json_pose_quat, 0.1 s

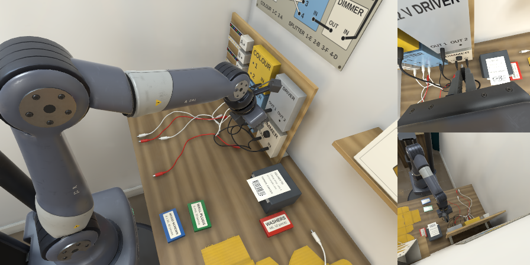R 593 110 232, 55 5 -83, 11 -99 1, 10. Base. Camera 267 -258 719, 24 61 -76, 94 -33 2
{"arm": {"position": [0.593, 0.110, 0.232], "rotation": [0.011, -0.956, -0.054, -0.288], "gripper": 0.010}, "base": [0.000, 0.000, 0.000]}

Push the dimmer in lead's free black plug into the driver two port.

{"arm": {"position": [0.622, 0.109, 0.231], "rotation": [-0.001, -0.957, -0.011, -0.291], "gripper": 0.000}}
